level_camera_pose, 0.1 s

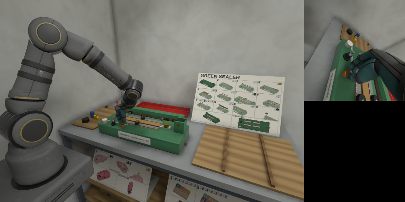R -155 346 669, -3 100 4, -61 -5 79, 10, tips 13 28 104, 20 50 106, 6 50 105. Base. Camera 437, -1 34 94, 100 3 0
R461587417497600504439495579010t500500500i500500500m500500500 B500500500

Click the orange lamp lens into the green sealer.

R461587417497600504439495579006t500501500i500499500m500499500
